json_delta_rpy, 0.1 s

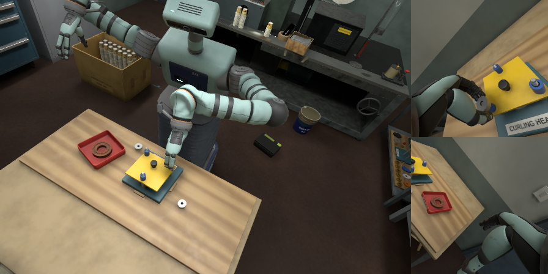R 436 -314 266, 0 0 -100, 100 0 0, 81, tips 13 -10 103, 18 89 104, 3 90 105. L 596 140 115, 0 0 -100, -97 -25 0, 28, tips 12 -19 105, 20 -59 105, 5 -60 106. Base. Camera 1004 313 740, -66 -13 -74, -36 92 16

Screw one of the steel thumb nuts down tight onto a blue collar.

{"right": {"position": {"x": 0.5, "y": -0.7, "z": -0.4}}, "left": {"position": {"x": 0.5, "y": -0.4, "z": 0.1}}}
